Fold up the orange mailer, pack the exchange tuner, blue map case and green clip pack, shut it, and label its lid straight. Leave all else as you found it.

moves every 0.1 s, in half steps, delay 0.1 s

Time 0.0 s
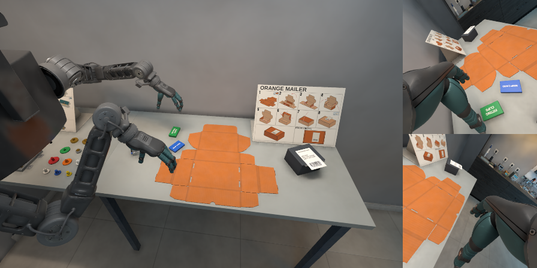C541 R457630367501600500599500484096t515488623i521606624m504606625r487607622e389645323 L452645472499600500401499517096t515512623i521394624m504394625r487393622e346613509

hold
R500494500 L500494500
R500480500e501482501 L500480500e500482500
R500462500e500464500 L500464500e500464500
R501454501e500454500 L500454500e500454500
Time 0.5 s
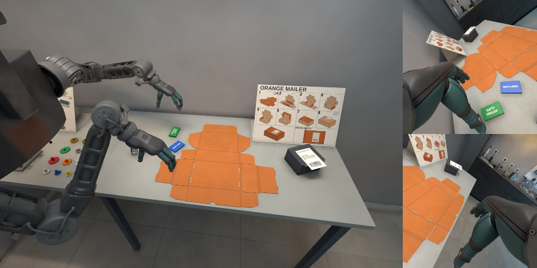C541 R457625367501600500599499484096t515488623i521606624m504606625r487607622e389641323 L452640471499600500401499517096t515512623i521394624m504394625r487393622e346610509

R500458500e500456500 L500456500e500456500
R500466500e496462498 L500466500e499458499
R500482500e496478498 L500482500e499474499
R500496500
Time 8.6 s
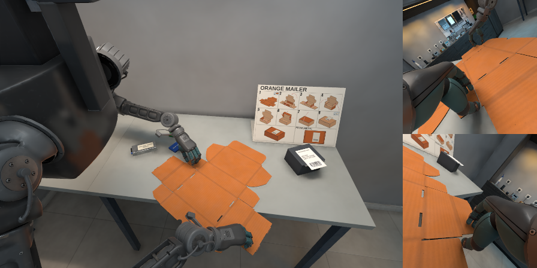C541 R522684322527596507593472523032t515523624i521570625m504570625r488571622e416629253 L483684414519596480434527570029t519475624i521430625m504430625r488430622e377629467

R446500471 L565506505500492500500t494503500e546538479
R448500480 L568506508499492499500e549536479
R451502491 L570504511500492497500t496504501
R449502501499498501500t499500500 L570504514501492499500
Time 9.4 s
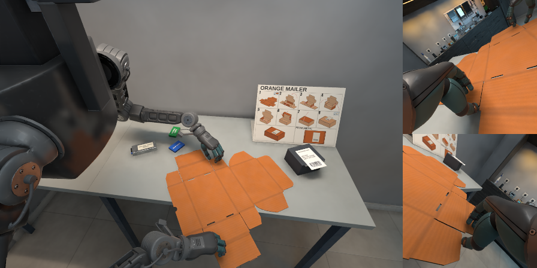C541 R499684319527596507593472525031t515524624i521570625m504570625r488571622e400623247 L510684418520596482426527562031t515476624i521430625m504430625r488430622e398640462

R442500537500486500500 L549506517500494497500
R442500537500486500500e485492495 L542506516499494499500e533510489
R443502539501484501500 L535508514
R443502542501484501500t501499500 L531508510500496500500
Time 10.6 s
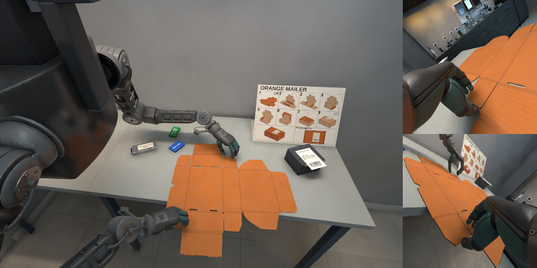C541 R469681339524596514583472549032t515523625i521570625m504570625r488571622e391617244 L528682424522596484422528557034t513479625i521430625m504430625r488430622e412643461

R490436493 L511434509500498500500t502497500
R496466496t500500499 L504466504
L501492501
hold
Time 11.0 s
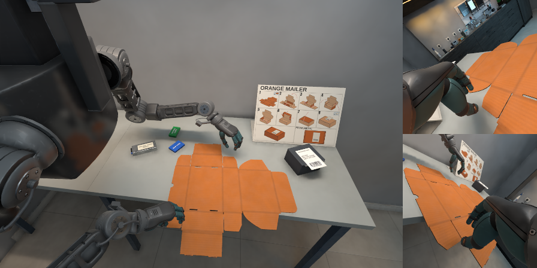C541 R467671338524596514583472549031t515524625i521570625m504570625r488571622e392613241 L530671426522596484421527556031t514477625i521430625m504430625r488430622e414642463

L500500500
R521502497507504502500t500510500i500489500m500489500r500489500 L495496483500500503500t501512499i500489500m500488500r500488500
R557504485521508508500t500509498i500495499m500498499r500495500 L489488453500504508500t501523500i500477501m500480501r500481501e511510479
R586504475529512511500t500502500i500497500m500497500r500496500 L484482427501506513500t500531499i500471500m500472501r500470500
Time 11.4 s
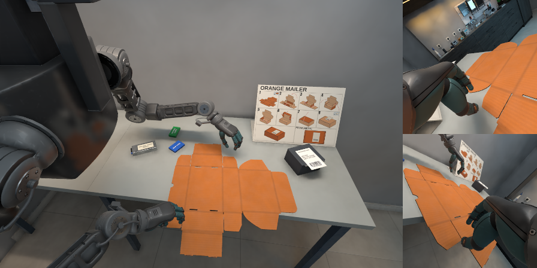C541 R470671337523596518584472546022t515528624i521565625m504565625r487565622e394613240 L529671423521597484421526556043t515482625i521424625m504424625r488423622e415643461

R597504470533514513500t499502500i500496500m500496500r500496500 L483478417501506513500t500523499i500480500m500476500
R594504475535514514500t499500501i500497501m500497501 L476482424502504514500r500486499
R593504477535514514500t500502501i500495500m500496500e553498495 L466486428504502516500i500496499m500494499
R593504474535514511500t500502500i500499500m500499500e554498496 L460488428505502517500
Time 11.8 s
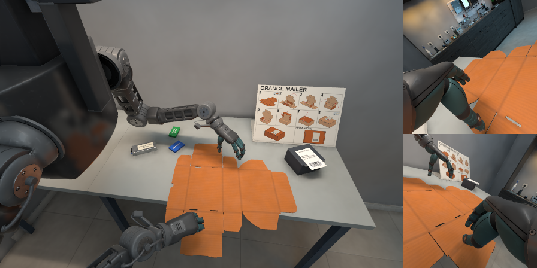C541 R489672332516591539590471531015t515531624i521561626m504562625r488561622e404613239 L523667407510598485421517559096t515509624i521399626m504397626r487397622e418645455

R592506472535514511500t502516495i499490497m500495498 L455492430508500517500
R592508475533514513500t500502500i500499500m500498500 L446498441508496517500
R590506477533514513500t501509497i500494498m500498499 L437502449509490516500
R590506477533514513500t499493502i501504501m500502501 L429508462512486516500
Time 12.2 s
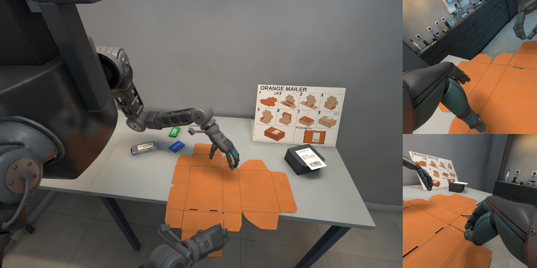C541 R506673328514581557595472517001t516541622i520555624m504559624r488560622e414612239 L514665395500599490419506558096t515510624i521400626m504396626r487396622e418647450

R590506477533514513500m500501501 L426512473514482515500
R593506477533514513500t499494502 L427516489512480513500e451498494
R593508477533514513500i500502501 L428518501511478509500
R590518479533514513500 L432518512511476506500
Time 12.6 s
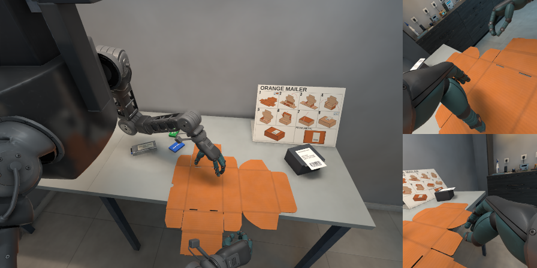C541 R525674324513566574598479501010t515535624i521558625m504560625r488560622e431608240 L498668390491600498412493548096t515510624i521400626m504396626r487396622e409647446

R584534491533514513500 L436520519510474505500
R573556506533514513500 L448534521507478505500
R563580521531512513500 L467556517506486503500
R552592533526512511500 L484560509
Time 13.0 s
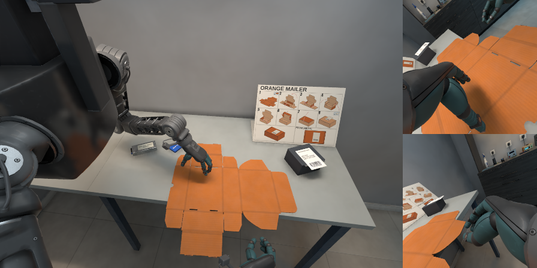C541 R545682322516544588599491486011t515534624i521560626m504560625r488560622e452611254 L484674394487599503405487529096t515510624i521400626m504396626r487396622e393644447

R546588544522512509500 L494544503500498500500
R533568562518510508500 L500528500
R519536588 L500522500
R508514585 L500518500
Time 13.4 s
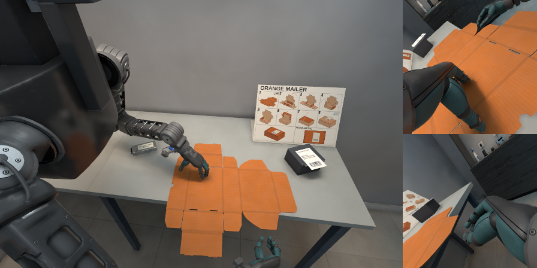C541 R553696331519531593598499480011t515534624i521560626m504560625r488560622e460621272 L483682395487599504405486528096t515510624i521400626m504396626r487396622e391643448

R501504548
hold
Lm499497501
hold
